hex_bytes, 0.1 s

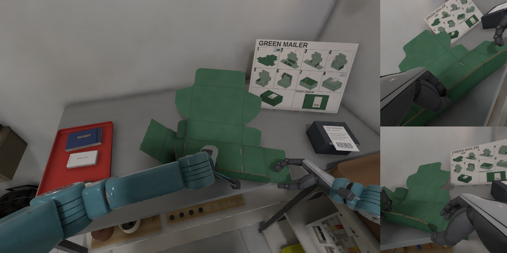R 289 535 268, -76 64 11, 15 0 99, 44, tips 15 17 125, 22 76 125, 4 76 125. L 72 536 294, 14 99 2, -16 4 -99, 0, tips 15 -37 124, 19 -49 123, 6 -49 124. Base. Head 0 48. Camera 1411, 0 74 67, 100 0 0

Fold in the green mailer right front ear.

8008008008008008008A2800800800800800800800800800800800800800800800FFF800800800800800800800800800800800800800800
